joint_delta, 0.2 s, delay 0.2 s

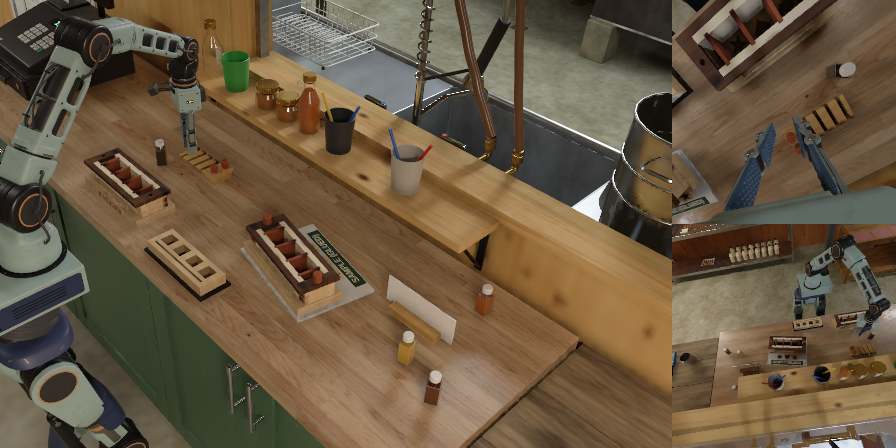R joints -16 39 4 80 -3 62 41, 571 181 1050, -1 0 -100, 34 94 -1, 33. Torso joints 432. Base. Camera -349 -1296 2103, 57 55 -61, 72 -69 4

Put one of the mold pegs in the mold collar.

R549593533377464524290500 B500500500
